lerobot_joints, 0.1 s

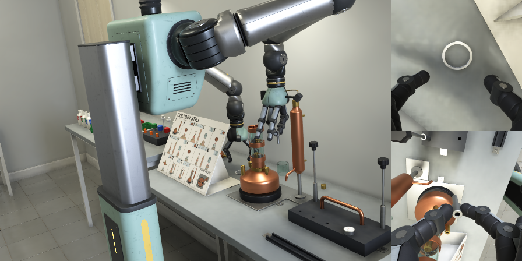R joints 109 35 -114 130 -71 7 -11, 383 -151 297, -5 -2 -100, -97 -23 5, 6, tips 0 -13 144, 23 80 144, 0 11 146, -23 83 144. L joints 82 34 -124 83 -51 -2 100, 529 260 67, 0 0 -100, -77 64 0, 66, tips 0 43 145, 23 -100 131, 0 -41 147, -23 -101 131. Torso joints 840. Base. Camera -519 -1119 674, 50 83 -26, 83 -54 -11
{"right_j1.pos": 109.1, "right_j2.pos": 35.1, "right_j3.pos": -114.0, "right_j4.pos": 130.1, "right_j5.pos": -71.4, "right_j6.pos": 6.6, "right_j7.pos": -10.9, "right_grip.pos": 5, "right_thumb_x.pos": 0.0, "right_thumb_y.pos": -12.9, "right_thumb_z.pos": 144.2, "right_index_x.pos": 23.0, "right_index_y.pos": 80.3, "right_index_z.pos": 144.4, "right_middle_x.pos": 0.0, "right_middle_y.pos": 11.3, "right_middle_z.pos": 145.8, "right_ring_x.pos": -23.0, "right_ring_y.pos": 83.2, "right_ring_z.pos": 143.5, "left_j1.pos": 82.3, "left_j2.pos": 34.4, "left_j3.pos": -124.0, "left_j4.pos": 82.7, "left_j5.pos": -51.0, "left_j6.pos": -1.8, "left_j7.pos": 99.6, "left_grip.pos": 52, "left_thumb_x.pos": 0.0, "left_thumb_y.pos": 42.8, "left_thumb_z.pos": 145.0, "left_index_x.pos": 23.0, "left_index_y.pos": -100.3, "left_index_z.pos": 131.3, "left_middle_x.pos": 0.0, "left_middle_y.pos": -40.9, "left_middle_z.pos": 146.6, "left_ring_x.pos": -23.0, "left_ring_y.pos": -100.9, "left_ring_z.pos": 130.7, "t1.pos": 839.6, "forward.pos": 0.0, "left.pos": 0.0, "turn_left.pos": 0.0}

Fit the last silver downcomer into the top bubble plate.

{"right_j1.pos": 112.7, "right_j2.pos": 26.5, "right_j3.pos": -112.0, "right_j4.pos": 125.7, "right_j5.pos": -69.4, "right_j6.pos": 12.9, "right_j7.pos": 1.7, "right_grip.pos": 0, "right_thumb_x.pos": 0.0, "right_thumb_y.pos": -3.2, "right_thumb_z.pos": 140.4, "right_index_x.pos": 23.0, "right_index_y.pos": 80.0, "right_index_z.pos": 144.5, "right_middle_x.pos": 0.0, "right_middle_y.pos": -3.5, "right_middle_z.pos": 138.8, "right_ring_x.pos": -23.0, "right_ring_y.pos": 88.5, "right_ring_z.pos": 139.7, "left_j1.pos": 79.8, "left_j2.pos": 33.2, "left_j3.pos": -124.5, "left_j4.pos": 79.9, "left_j5.pos": -48.7, "left_j6.pos": -2.1, "left_j7.pos": 98.6, "left_grip.pos": 53, "left_thumb_x.pos": 0.0, "left_thumb_y.pos": 43.3, "left_thumb_z.pos": 145.0, "left_index_x.pos": 23.0, "left_index_y.pos": -103.6, "left_index_z.pos": 128.0, "left_middle_x.pos": 0.0, "left_middle_y.pos": -41.6, "left_middle_z.pos": 146.6, "left_ring_x.pos": -23.0, "left_ring_y.pos": -103.2, "left_ring_z.pos": 128.5, "t1.pos": 840.5, "forward.pos": 0.1, "left.pos": 0.0, "turn_left.pos": 0.0}
